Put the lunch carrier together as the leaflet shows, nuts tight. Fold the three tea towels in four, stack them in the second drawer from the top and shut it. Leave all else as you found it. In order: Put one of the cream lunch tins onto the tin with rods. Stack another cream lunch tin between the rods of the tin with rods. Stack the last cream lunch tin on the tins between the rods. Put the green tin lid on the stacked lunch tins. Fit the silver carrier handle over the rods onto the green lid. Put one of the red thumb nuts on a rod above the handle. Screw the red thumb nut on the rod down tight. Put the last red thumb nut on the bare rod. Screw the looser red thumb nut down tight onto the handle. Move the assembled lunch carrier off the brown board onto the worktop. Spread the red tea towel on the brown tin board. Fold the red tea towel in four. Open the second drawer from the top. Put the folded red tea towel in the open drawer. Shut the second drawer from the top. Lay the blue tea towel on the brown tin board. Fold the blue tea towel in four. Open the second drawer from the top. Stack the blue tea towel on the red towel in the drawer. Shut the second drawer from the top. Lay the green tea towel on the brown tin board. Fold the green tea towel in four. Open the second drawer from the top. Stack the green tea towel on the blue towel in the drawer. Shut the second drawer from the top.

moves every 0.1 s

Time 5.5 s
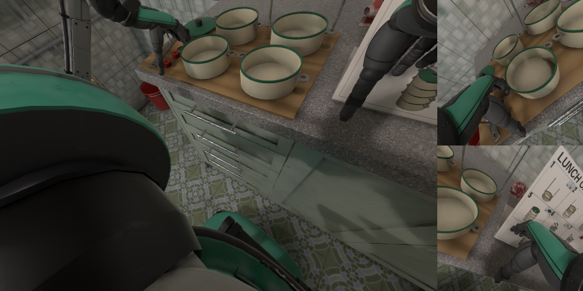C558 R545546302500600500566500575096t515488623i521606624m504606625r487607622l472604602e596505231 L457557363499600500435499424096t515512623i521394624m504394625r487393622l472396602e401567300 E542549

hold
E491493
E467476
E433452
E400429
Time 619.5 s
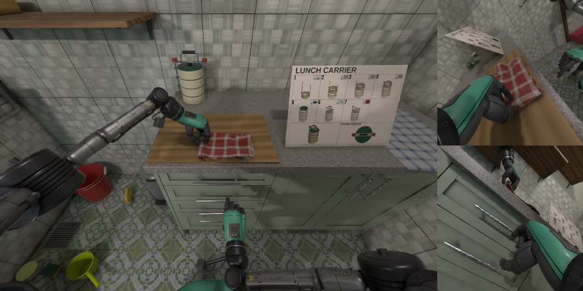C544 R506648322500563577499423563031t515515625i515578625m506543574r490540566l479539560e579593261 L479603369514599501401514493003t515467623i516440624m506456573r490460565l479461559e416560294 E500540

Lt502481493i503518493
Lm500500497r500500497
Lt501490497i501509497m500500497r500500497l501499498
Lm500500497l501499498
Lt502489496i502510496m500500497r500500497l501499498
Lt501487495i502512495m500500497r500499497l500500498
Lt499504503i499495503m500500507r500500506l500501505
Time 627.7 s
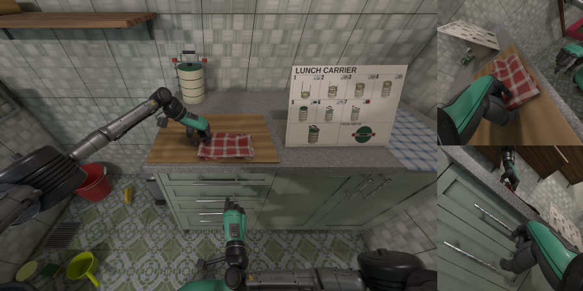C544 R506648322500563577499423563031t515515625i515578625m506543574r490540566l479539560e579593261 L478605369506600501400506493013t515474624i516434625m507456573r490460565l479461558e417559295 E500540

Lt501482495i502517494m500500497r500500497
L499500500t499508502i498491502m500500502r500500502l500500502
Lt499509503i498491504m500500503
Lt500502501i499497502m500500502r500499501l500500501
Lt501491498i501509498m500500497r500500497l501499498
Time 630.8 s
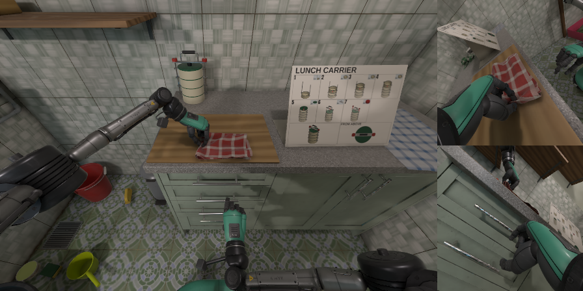C544 R506648322500563577499423563031t515515625i515578625m506543574r490540566l479539560e579593261 L478604369507600501400507493000t516460623i524447624m506455563r490457556l478458551e417558295 E500540

L501487500
L502483500i495515493
L503481499i493512494
L502482499t505487495i493510495
L501484500i494511495
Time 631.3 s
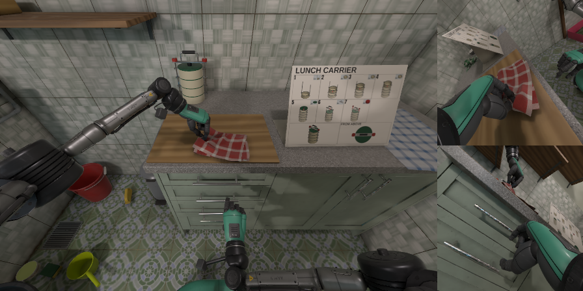C544 R506648322500563578499422563031t515515625i515578625m506543574r490540566l479539560e579593261 L479596369507600501400507493000t506452619i520449623m506455563r490457556l478458551e416555296 E500540

L501489500i500515492
L501493500i502517492
Lt513488496
hold
hold
hold
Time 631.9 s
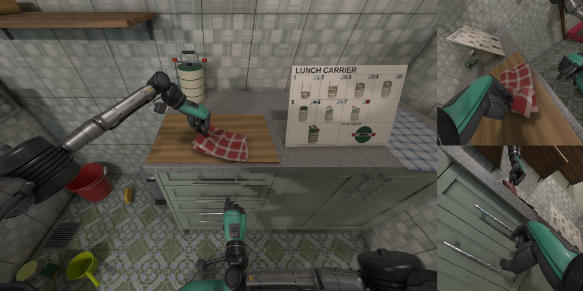C544 R506648322500563577499423563031t515515625i515578625m506543574r490540566l479539560e579593261 L479593369507600501400507493000t504453620i517449624m506455563r490457556l478458551e416554296 E500540

L498501500
L495503500
L490506501
L485510502
L481512502
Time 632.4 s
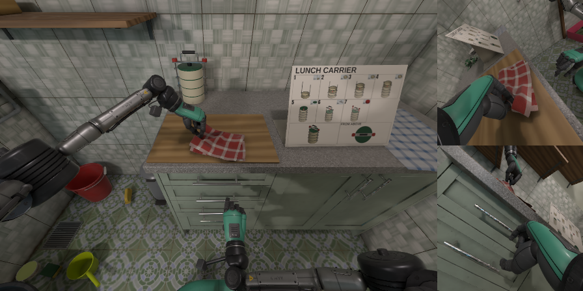C544 R506648322500563577499423563031t515515625i515578625m506543574r490540566l479539560e579593261 L474596370507600501400507493000t504453620i517449624m506455563r490457556l478458551e414555296 E500540

L478513502
L476512502
L475509501
L474505501500500499500
L473502501
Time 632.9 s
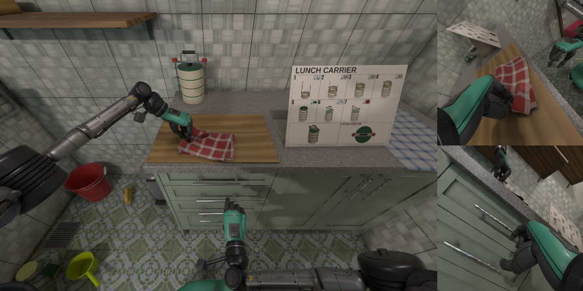C544 R506648322500563577499423563031t515515625i515578625m506543574r490540566l479539560e579593261 L461601370508600501401508493000t504453620i517449624m506455563r490457556l478458551e410556293 E500540

L473501500
L473501500
L473501501500500499500
L473501501
L472502500
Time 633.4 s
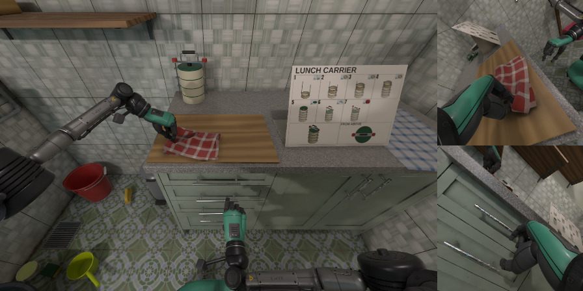C544 R506648322500563577499423563031t515515625i515578625m506543574r490540566l479539560e579593261 L447602370509600501401509493000t504453620i517449624m506455563r490457556l478458551e405556291 E500540

L473501500
L473501500500500500500
L473501501500500499500
L473501500
L474501501
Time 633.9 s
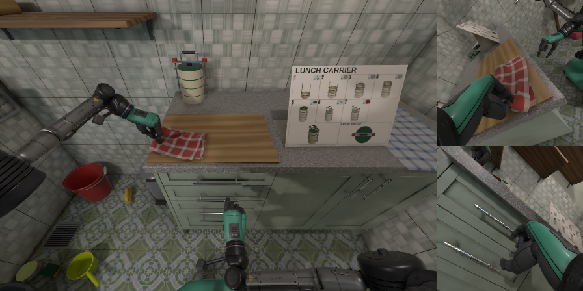C544 R506648322500563577499423563031t515515625i515578625m506543574r490540566l479539560e579593261 L432602370510600501401510493000t504453620i517449624m506455563r490457556l478458551e403554290 E500540

L476501501
L480501500501500500500
L486500500
L491500500500500500500
hold
